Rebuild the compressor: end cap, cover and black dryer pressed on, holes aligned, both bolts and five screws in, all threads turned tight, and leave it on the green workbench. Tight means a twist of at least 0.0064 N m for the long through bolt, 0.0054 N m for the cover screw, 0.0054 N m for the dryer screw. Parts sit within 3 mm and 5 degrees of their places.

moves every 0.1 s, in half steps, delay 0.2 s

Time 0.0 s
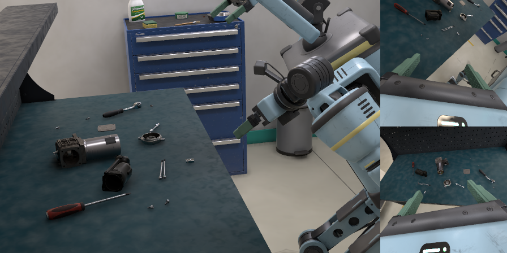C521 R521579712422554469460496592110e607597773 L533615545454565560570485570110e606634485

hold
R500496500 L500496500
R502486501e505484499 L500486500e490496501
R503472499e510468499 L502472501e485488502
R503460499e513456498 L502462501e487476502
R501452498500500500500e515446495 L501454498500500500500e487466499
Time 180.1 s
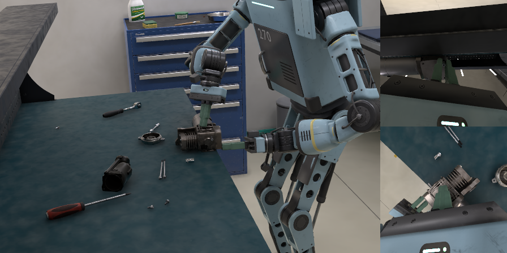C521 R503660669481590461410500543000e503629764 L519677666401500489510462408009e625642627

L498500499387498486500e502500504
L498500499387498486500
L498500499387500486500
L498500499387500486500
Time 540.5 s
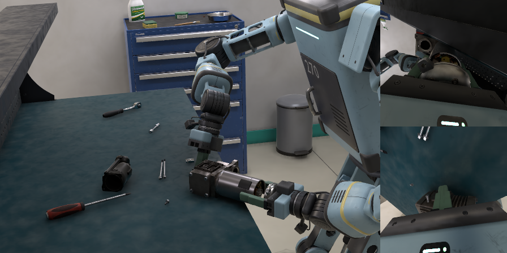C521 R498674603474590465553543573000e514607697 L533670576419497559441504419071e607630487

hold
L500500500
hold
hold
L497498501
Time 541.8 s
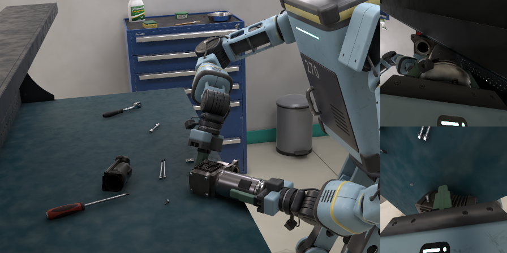C521 R498674603474590465553543573000e514607697 L528670579419497559441504419071e605632489

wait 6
L497500501
L495500504
L491500507
hold
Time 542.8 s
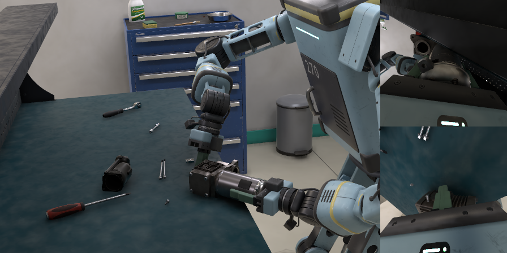C521 R498674603474590465553543573000e514607697 L528670579419497558442504419071e605632489

hold
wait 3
L490500508
L487500511
hold
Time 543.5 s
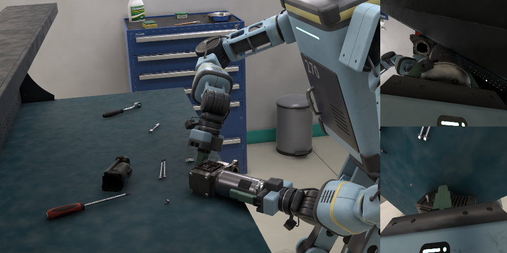C521 R498674603474590466553543573000e514607697 L528670579419497558442504419071e605632490

L490498506
L487498506
L486498508
hold
hold
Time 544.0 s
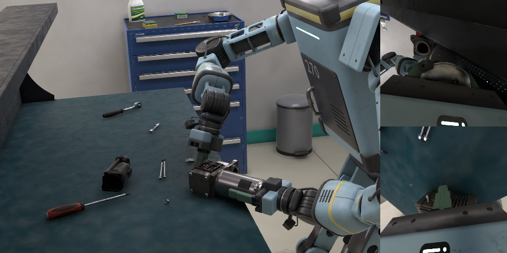C521 R498674603473590466553543573000e514607697 L527671580419498559441504419071e604633490

hold
L497500501
L497498501
L501498498
L502498497
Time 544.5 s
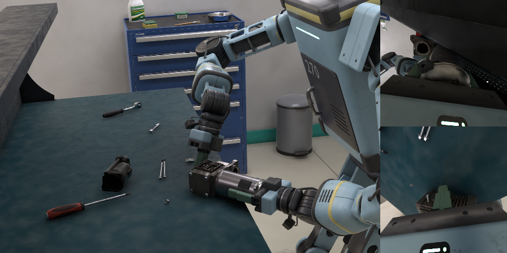C521 R498674603474590465553544573000e514607697 L527670580419498559441504419071e604632490

L505498496
hold
hold
L501500498500500500500
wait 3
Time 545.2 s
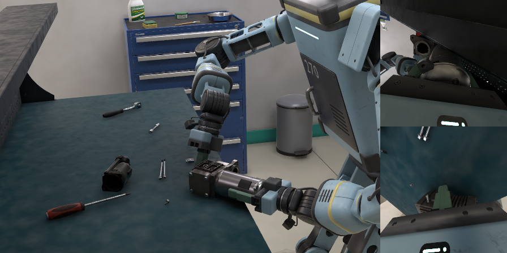C521 R498674603474590465553543573000e514607697 L527670580419498559441504419071e604632490

L500500500
hold
hold
hold
L500500500500500500515
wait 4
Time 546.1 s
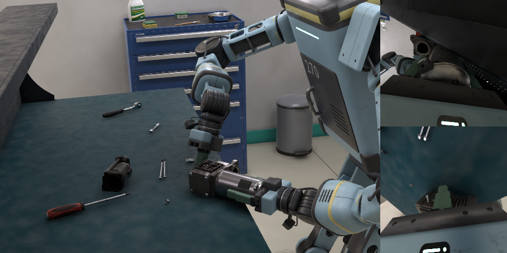C521 R498674603474590465553543573000e514607697 L527670580419498559441504419086e604632490

hold
R492470505 L533500476502498501500
R486442508500498500540 L567502454
R483426509503486502500 L579502449
R485434510509470505500e486440512 L574500451497500501460
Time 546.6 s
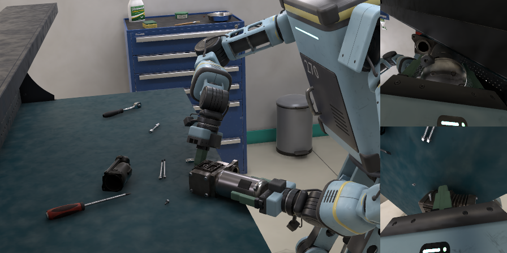C521 R497668604474590465552544573003e513604699 L534670575419497558442504419086e609629486

R478460513512450507500e486434508 L563492456490500508460
R475492515516432508500e491448504 L555486463483500513460
R471506518518424509500e494466499 L546472469466500522460
R473506519518422509500e494476494 L535454472449498535466
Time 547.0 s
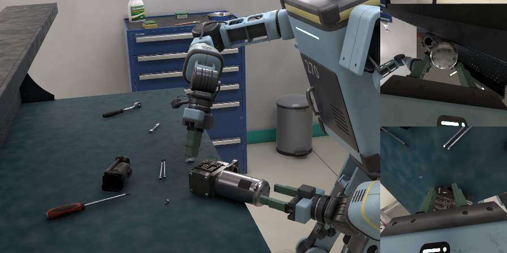C521 R493659607482592465520538590040e511591700 L548669565419497558442496419052e616619480

R473506519517422510500e494482490 L529448475439498543500
R470506519517420510500 L523448477436498545500
R469508521519416511500 L518450474433498546500
R468508523521414512500 L515456472430498547500
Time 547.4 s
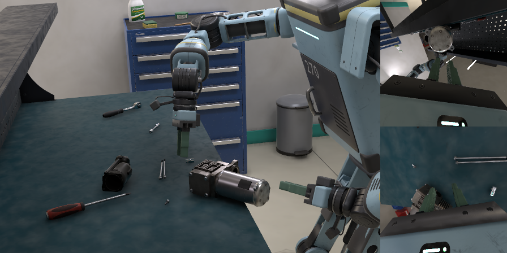C521 R486660611495595470463526589040e509587698 L555658559419498558452446431018e621606475

R468506523522412511500 L510458468426498549500
R465506523522410511500 L502462466425498551500
R463506522521410512500 L491466464425498551500
R462506524521410512500 L482472464426498549500
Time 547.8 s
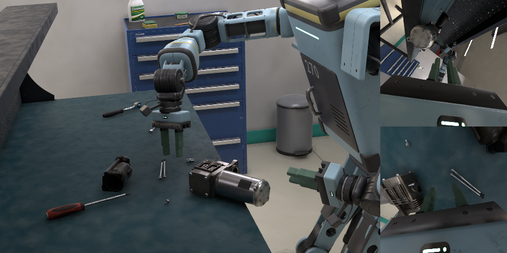C521 R480661615502598482418512556040e508586694 L557650553418499558478409466018e623596472

R466504522517422510500 L471474462428500550500
R481502512510456503500 L462480459426500549500
R495502504503486502500 L454486456426498549500
L445490456426498549500
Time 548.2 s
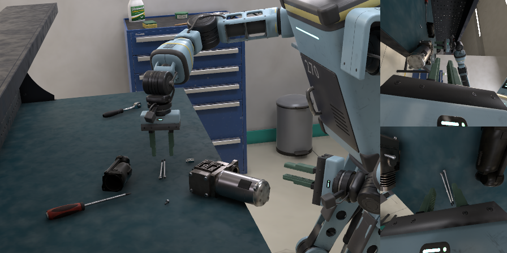C521 R473663620501600496400501499040e507585687 L551643543419499558521406527018e623585470

R501500498 L437494453426498549500
L429500451426498549500
L425506450426498549500
L420512450426498549500
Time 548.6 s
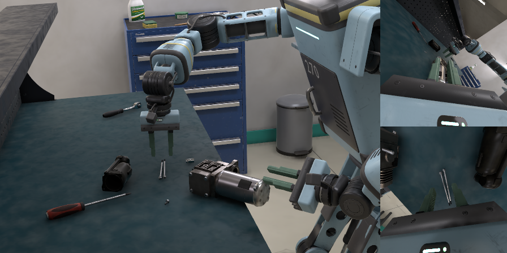C521 R473663620500600497400500498040e507585687 L537642533418499558550449570018e621585470

L429514455435496543500
L462508475465498523500
L490502494
L500500500
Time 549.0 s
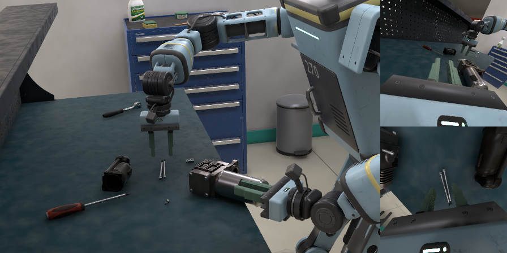C521 R473663620500600497400500498040e507585687 L523645525418499558558500582018e618591471

L502500501500498500500
hold
L500500500
hold
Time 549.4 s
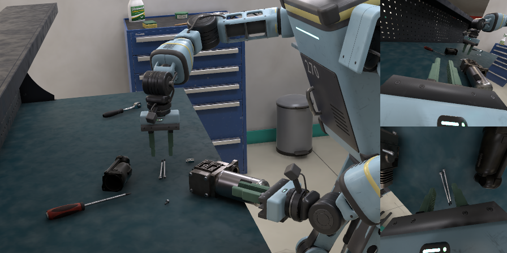C521 R473663620500600497400500498040e507585687 L523645525418499557557500582018e618592471

hold
R502530501500498500472
R505560503500496500500
R506564501
R502548501500498500500
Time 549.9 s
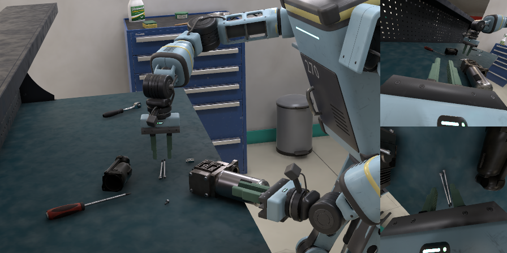C521 R473667620500600497400500497024e507587687 L523645525418499557557500582018e618591471

R500526500
R500508500
hold
hold
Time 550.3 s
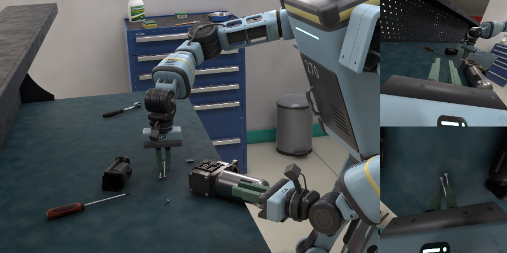C521 R474676620500600497400500496012e508593685 L523645525418499557557500582018e618592471

hold
R500504500
R500506500
R500508500
R500508500
R500508500
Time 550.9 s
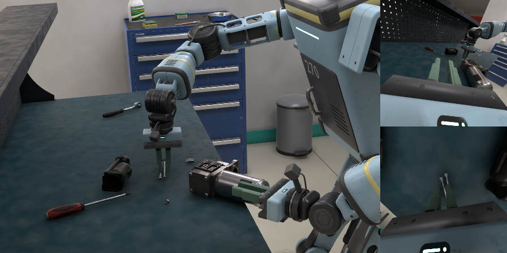C521 R474677620500600497400500496012e508593685 L523645525418499557557500582018e618592471

R500500500
hold
hold
hold
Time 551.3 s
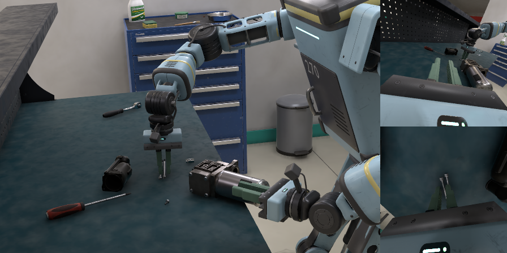C521 R474678620500600497400500496012e508594684 L523645525418499557557500582018e618592471

hold
hold
R500500500500500500514
hold
R500500500498500499500
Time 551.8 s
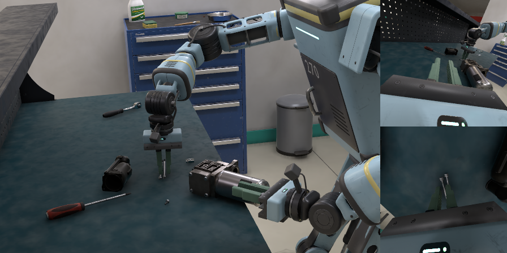C521 R474678620500600497400500496012e508594684 L523645525418499557557500582018e618592471

hold
hold
hold
R500500500500500500514
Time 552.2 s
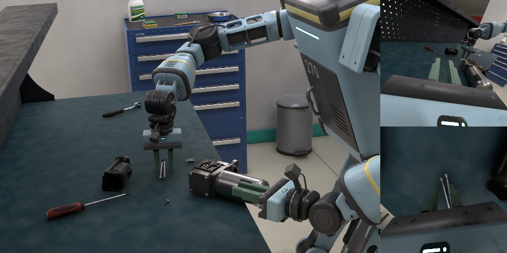C521 R474678620500600496400500496026e508594685 L523645525418499557557500582018e618592471

hold
hold
hold
hold
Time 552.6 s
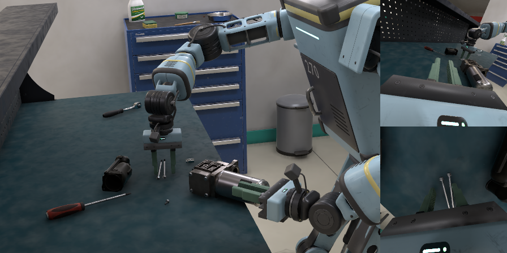C521 R474678620500600496400500496040e508594685 L523645525418499557557500582018e618592471

hold
R500498500
R500496500500500500472
R500496500
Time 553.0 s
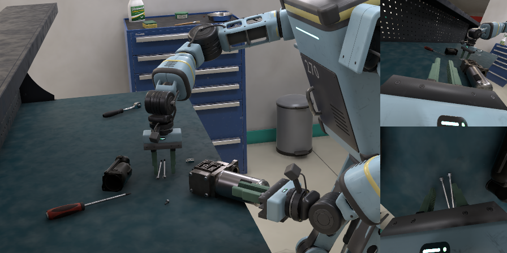C521 R474677620500600496400500496040e508594685 L523645525418499557557500582018e618592471

R500498500
hold
hold
hold
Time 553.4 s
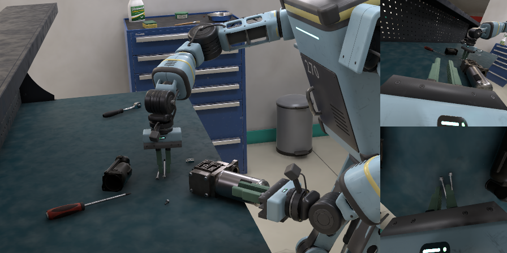C521 R474677620500600496400500496012e508593685 L523645525418499557557500582018e618592471

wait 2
R500502500
R500504500
R500508500
R500508500
R500508500502500501500
R500508500
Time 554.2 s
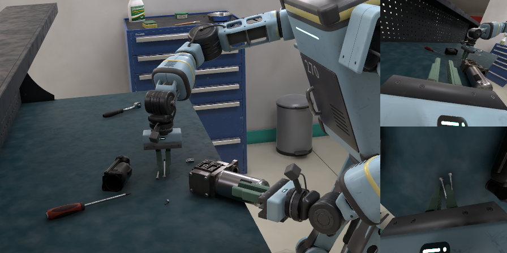C521 R474678620500600496400500496012e508594685 L523645525418499557557500582018e618592471

R500508500
R500506500
R500500500
hold
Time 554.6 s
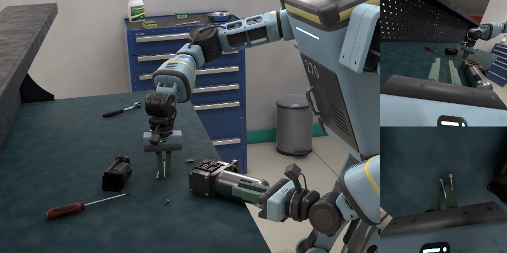C521 R474679620500600497400500496012e508595684 L523645525418499557557500582018e618592471

hold
hold
hold
hold
R497498501
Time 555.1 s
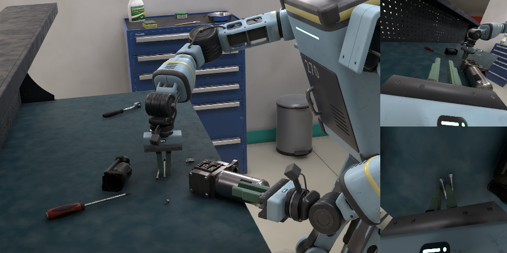C521 R474679620500600497400500496012e508595684 L523645525418499557557500582018e618592471

R496496500
hold
hold
R500500500500500500488
hold
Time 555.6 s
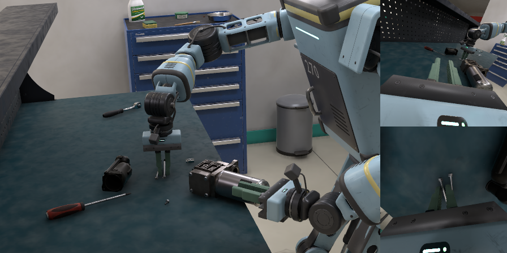C521 R473679620500600497400500496012e508594684 L523645525418499557557500582018e618592471

hold
hold
hold
hold
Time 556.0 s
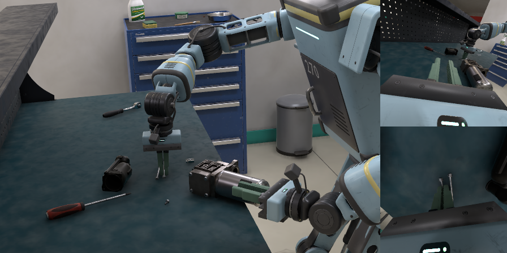C521 R473679620500600497400500496003e508594684 L523645525418499557557500582018e618592471

hold
R504468498500496500500 L492496549500500500503
R510434492498490503500 L484492597500498500500
R527424474494472510500 L482490615
R549432457490454517500 L483492614
R561432445487444522500 L485492610499498497500
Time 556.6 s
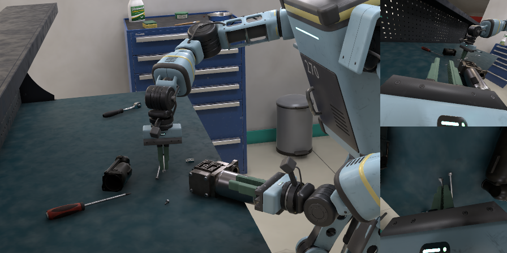C521 R475669619498600495401497489003e507588687 L521644539417499556556500583021e616600472

R562434444487442522500 L485490607e481588535
R562436444487444522500 L486490606e467582539
R560438443487444522500 L484490605500498500500e452574541
R562436444487444522500 L483490606e439570547
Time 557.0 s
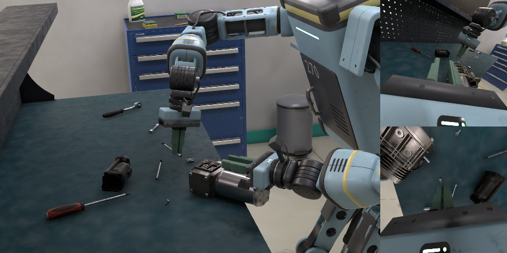C521 R488655607485597482416478451003e507580690 L518642563416500555555499584021e611619480

R565434441487442522500 L482492608e429566556
R548452459491458515500 L487496576e448544541
R519480483496482507500 L496498530e478516517
Le496502502
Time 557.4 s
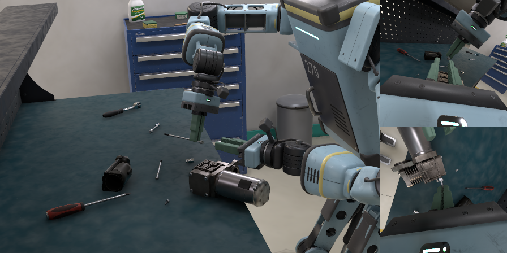C521 R501640594479591465448459425003e507574688 L514639586416500554554499584021e598632491

hold
hold
hold
hold
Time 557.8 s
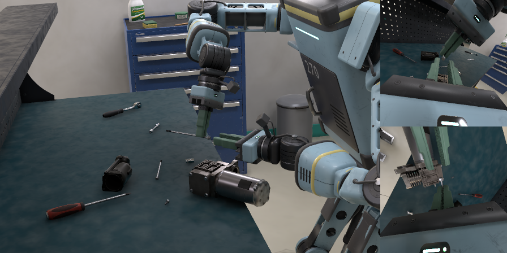C521 R502639594479591464452458423003e507574688 L514639587416500554554500584021e598633491

hold
L490502506498496496500
L482504510496494495500
L480502514496494495500
L484502511498496496500
L485502510
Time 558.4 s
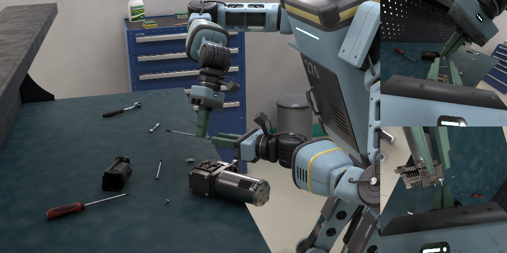C521 R502639594479591464452458423003e507574688 L512640589415503552552500585021e595633492

L487502506
L492500505
hold
L500500500
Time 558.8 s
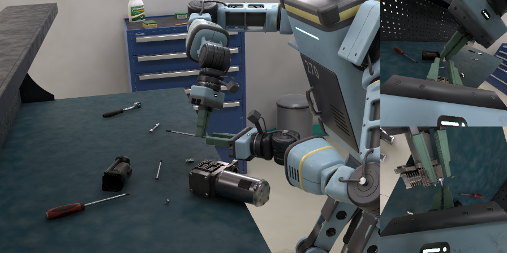C521 R502639594479591464452458423003e507574688 L509640591414505550550500586021e591635495

L501500498500500500479
hold
L500500500
hold
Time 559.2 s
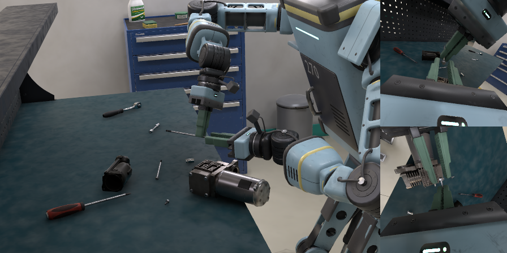C521 R502639594479591464452458423003e507574688 L509640591414505550550500586012e591634494

hold
hold
R500500500500500500513
hold
hold
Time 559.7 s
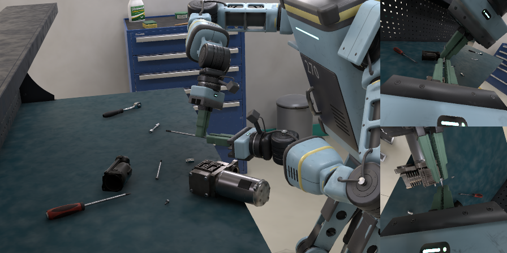C521 R502639594479591464452458423008e507574688 L509640591414505550551500586006e591634494

hold
R502490504
R506474510
R509466512499506497484
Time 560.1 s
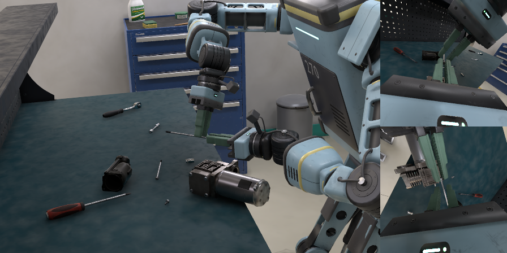C521 R502639594479591464452458423016e507573689 L509640591414505550550500586006e591634494

R514472508498514496500
R510482503496514495500 L521498485508500495500
R503492502 L558492458521500489500
L576494438531500483500
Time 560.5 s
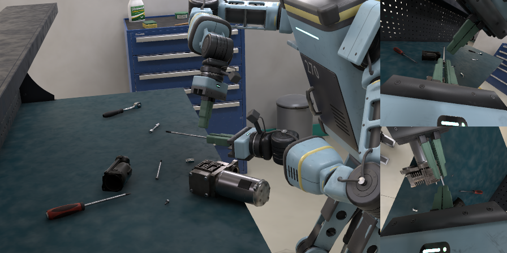C521 R504633596478591464446458427000e508571691 L509640591414505550550499586006e591634494

L570506437539500481500
L559514440542500481500e591456468
R500502500 L556518445537502480500e577448469
L557516448535502481500e569446474
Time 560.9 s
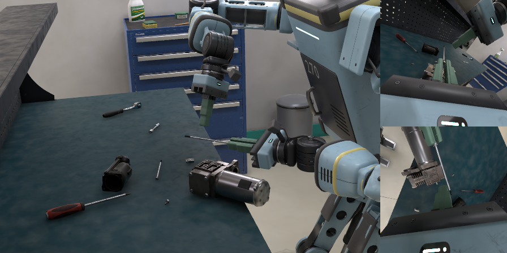C521 R505632596479591464445458428000e508570691 L525641576414503552548467582006e613625484

R503504499501504498500 L559518449535500481500
R510506492495524492500 L566512448537500480500
R519516483489544484500e496516479 L572508450540502480500
R526528476486560477500e494528471 L580510448541502478500
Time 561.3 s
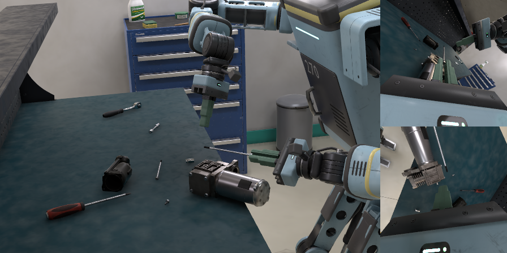C521 R506633595478591464438459433000e507571690 L539644564415503553541440569006e625610477

R532538470481574473500e495546462 L587516445545502476500
R534542467480582472500e497558459 L586530442548502475500
R535542465479584469500e501564456 L582546442548502475500
R535544465479584469500e505568456 L575558440545502476500
